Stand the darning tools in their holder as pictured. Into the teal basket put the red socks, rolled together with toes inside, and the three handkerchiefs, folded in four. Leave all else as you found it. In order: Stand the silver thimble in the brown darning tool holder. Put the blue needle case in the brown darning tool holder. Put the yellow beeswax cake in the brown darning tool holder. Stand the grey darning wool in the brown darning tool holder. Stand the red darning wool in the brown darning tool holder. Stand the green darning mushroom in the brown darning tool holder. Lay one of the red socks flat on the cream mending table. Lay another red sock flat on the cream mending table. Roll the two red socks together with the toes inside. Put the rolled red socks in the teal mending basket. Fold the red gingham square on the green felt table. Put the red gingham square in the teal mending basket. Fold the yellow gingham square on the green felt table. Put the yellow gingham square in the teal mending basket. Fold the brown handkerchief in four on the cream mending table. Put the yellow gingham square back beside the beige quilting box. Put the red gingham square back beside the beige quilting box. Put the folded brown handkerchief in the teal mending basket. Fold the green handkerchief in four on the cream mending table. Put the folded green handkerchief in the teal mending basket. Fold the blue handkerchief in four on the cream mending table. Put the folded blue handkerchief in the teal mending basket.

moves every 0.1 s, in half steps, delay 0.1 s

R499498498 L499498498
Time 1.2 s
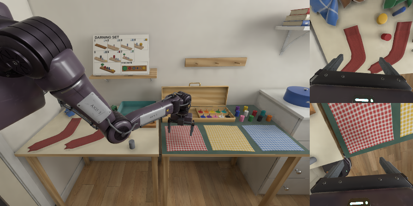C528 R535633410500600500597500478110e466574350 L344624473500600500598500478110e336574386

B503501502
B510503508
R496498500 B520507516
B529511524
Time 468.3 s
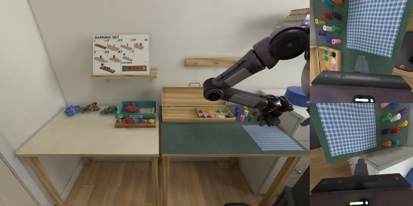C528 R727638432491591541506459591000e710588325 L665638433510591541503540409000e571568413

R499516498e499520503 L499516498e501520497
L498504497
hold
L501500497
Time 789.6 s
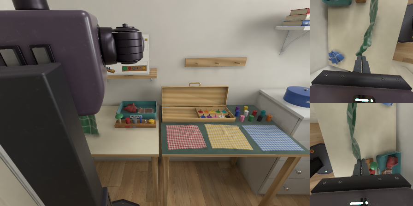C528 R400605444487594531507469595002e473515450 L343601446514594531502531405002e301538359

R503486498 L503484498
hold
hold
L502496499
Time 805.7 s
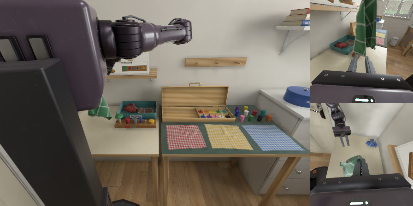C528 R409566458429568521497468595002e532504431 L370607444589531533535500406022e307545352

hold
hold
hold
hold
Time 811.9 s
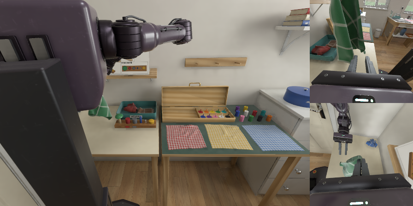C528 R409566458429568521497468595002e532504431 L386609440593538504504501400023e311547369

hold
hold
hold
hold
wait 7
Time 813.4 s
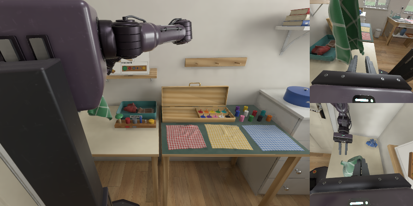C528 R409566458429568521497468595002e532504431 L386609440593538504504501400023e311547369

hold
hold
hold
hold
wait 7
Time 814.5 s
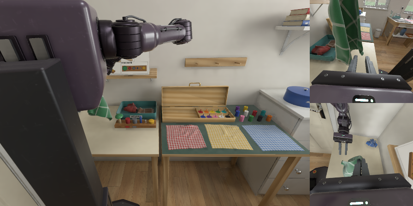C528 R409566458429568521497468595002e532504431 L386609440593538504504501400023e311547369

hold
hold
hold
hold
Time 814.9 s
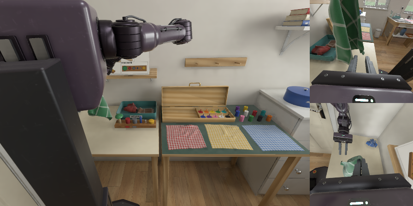C528 R409566458429568521497468595002e532504431 L386609440593538504504501400023e311547369

hold
hold
hold
hold
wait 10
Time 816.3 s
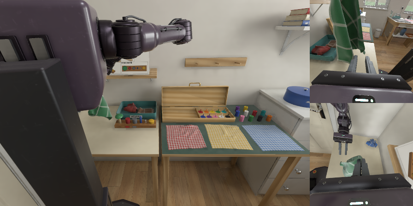C528 R409566458429568521497468595002e532504431 L386609440593538504504501400023e311547369

hold
hold
hold
hold
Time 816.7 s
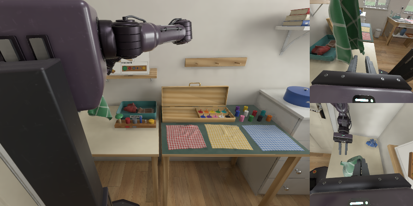C528 R409566458429568521497468595002e532504431 L386609440593538504504501400023e311547369

hold
hold
hold
hold
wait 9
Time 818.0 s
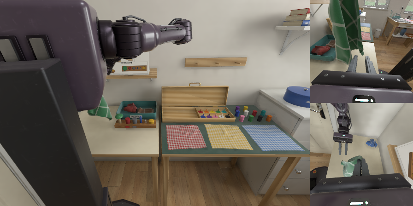C528 R409566458429568521497468595002e532504431 L386609440593538504504501400023e311547369

hold
hold
hold
hold
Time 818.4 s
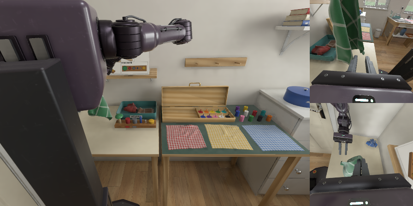C528 R409566458429568521497468595002e532504431 L386609440593538504504501400023e311547369

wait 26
L510500497500500500507
L518504494
L525506495
L530508496
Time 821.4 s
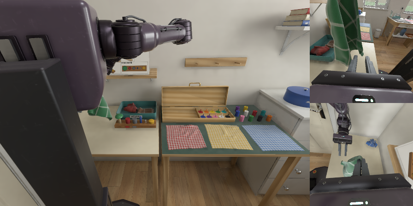C528 R409566458429568521497468595002e532504431 L389610439593538504504500400028e311548369

L533510497
L534512499
L532512500
L528510500
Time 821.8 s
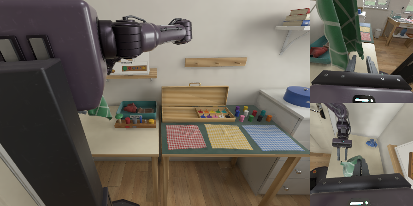C528 R409566458429568521497468595002e532504431 L396612439593537504504500400030e313550370

L522508498
L517504497
L508502498
hold
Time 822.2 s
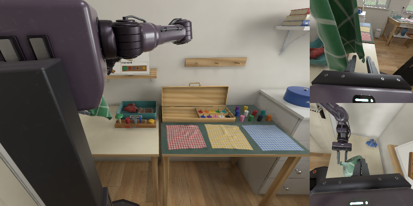C528 R409566458429568521497468595002e532504431 L400614439593538504504500400030e316553371

hold
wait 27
L503502494500500500490
L504504491500500500470
L504504491
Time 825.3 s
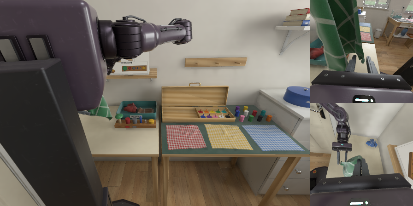C528 R409566458429568521497468595002e532504431 L400614439593538504504500400030e316553370

hold
L501498497
hold
hold
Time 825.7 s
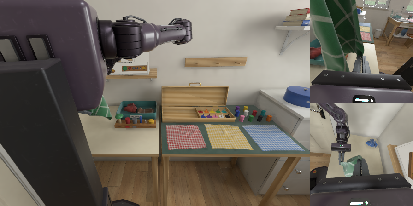C528 R409566458429568521497468595002e532504431 L401615438593538504504500400002e316553370

hold
hold
hold
hold
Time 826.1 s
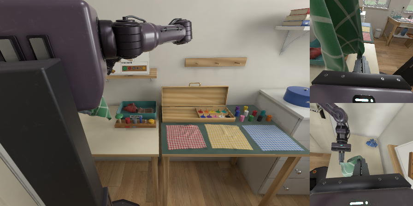C528 R409566458429568521497468595002e532504431 L401615438593538504504500400002e316553370

hold
hold
hold
hold
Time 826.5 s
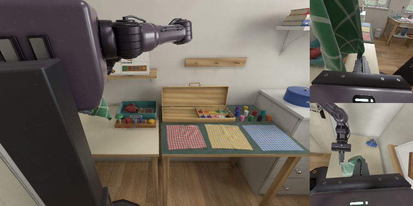C528 R409566458429568521497468595002e532504431 L401615438593538504504500400002e316553370

hold
R502502496501500497500 L492500498500500504500
R502504496500502496500 L483500499503498510500
R501504495499502494500 L476498498504498511500
R501504495500502493500 L473500497504498514500
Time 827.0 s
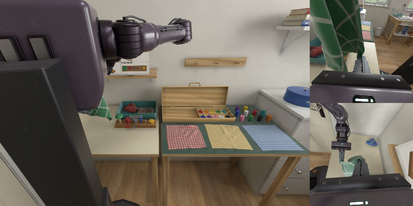C528 R410567458430569521497469595002e531504431 L399615439591541505505501400002e315552369

R501506495502504492500 L471498498502498515500
R503506494500504493500 L471498498503498517500
R503508494499504491500 L468498498506498518500
R503510494499504491500e481488516 L467496499506498518500
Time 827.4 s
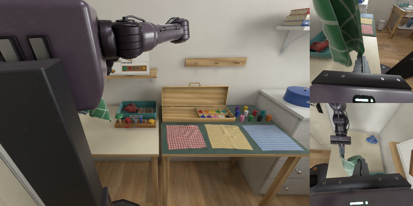C528 R410568457435573523498469595002e529503433 L392615439586551507506504400002e311549367

R503512494501504490500 L463496501504498519500
R503512494501506490500 L463496501505498520500
R504514491498506489500 L463496501506496522500
R503514489498504489500 L463492501506496522500
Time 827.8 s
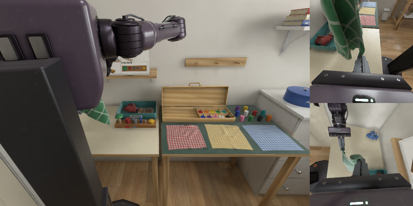C528 R410571456441577525499469595002e525501436 L384614439578562511507509401002e308544364

R501516490500504488500 L463492501506496522500
R501518490500506488500 L462492502504498523500
R501520490500506488500 L459490501504498523500
R502520492500506488500 L462490502506496522500
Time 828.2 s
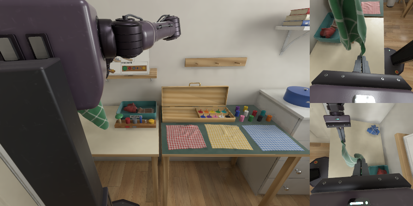C528 R410574454449582526500469595002e519500440 L376613440566574516507514401002e305539362

R501520490500506488500 L462490502507496524500
R500522488500506488500 L463488503505498525500
R499522487500506488500 L464486502505498525500
R498522489500504488500e456494516 L464486502507496524500
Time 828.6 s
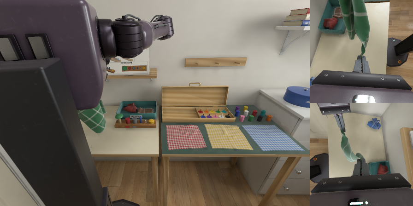C528 R410579452458586528502469595002e511500444 L367611441551583520507520402002e302535360

R498524489500504488500 L465486504506496522500
R497524488500506488500 L468484505504498523500
R496522486498506489500 L470484504504498523500
R497524488498506489500 L473484505506496522500
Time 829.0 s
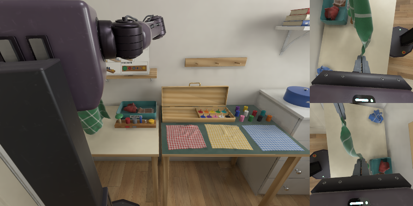C528 R409585450467589530503469595002e501499448 L359608442536590525505525403002e301532359

R497524488501504490500 L473484505506496522500
R496524489501504490500 L474484504505498520500
R495524487499504491500 L477484504505498516500
R493522488499504491500 L479484503504498514500
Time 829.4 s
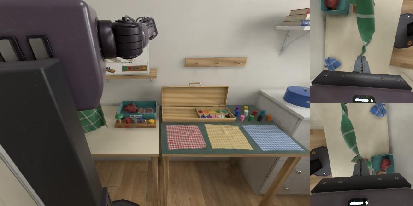C528 R408590448475592531504469595002e491501450 L352605443520593529503529404002e300530360

R494520490499504491500 L480484505
R494520490500504493500 L481484504
R494520490500504493500 L484486505
R494518490500504493500 L486486504
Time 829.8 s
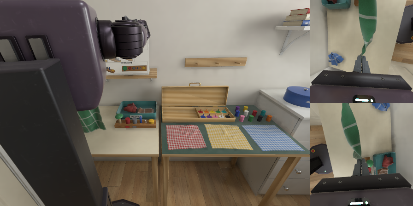C528 R406595446482593531505469595002e482503451 L347602444514594531502531405002e300528360

R495516491500504493500 L489488502
R496514493e474500499 L492488502
Re487496501
R503500498500500500500 L502496499
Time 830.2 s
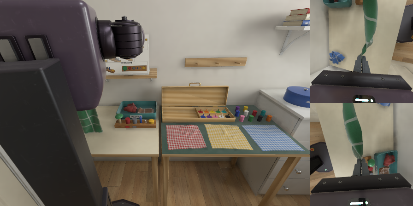C528 R404599445487594531506469595002e475505451 L344599445514594531502531405002e299527359

hold
hold
hold
hold
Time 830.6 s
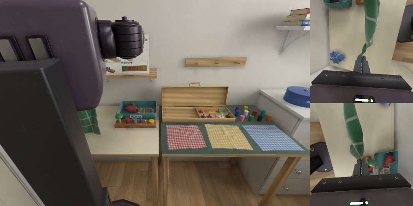C528 R404600445487594531506469595002e474504451 L344599446514594531502531405002e299527359

hold
L503500498
hold
hold
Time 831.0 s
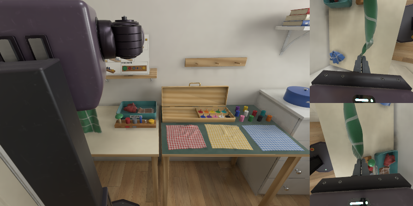C528 R404600445487594531506469595002e474504451 L344599446514594531502531405002e299527359

hold
hold
hold
hold
